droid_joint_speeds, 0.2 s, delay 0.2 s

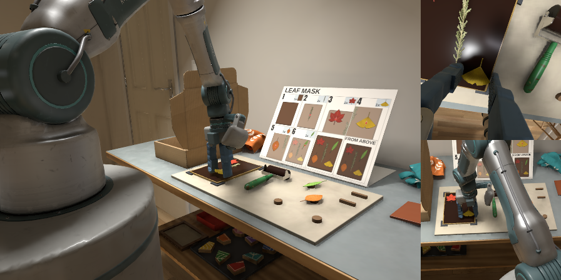R joints -5 51 100 -11 32 -148, 581 19 838, -3 -10 -99, -31 -95 11, 54. Torso joints 243. Base. Camera -198 -444 1176, 81 54 -25, 54 -84 -6

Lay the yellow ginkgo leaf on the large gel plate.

[0.00, 0.00, 0.00, 0.00, 0.00, 0.00, 0.41, 0.000, 0.000, 0.000, 0.00]
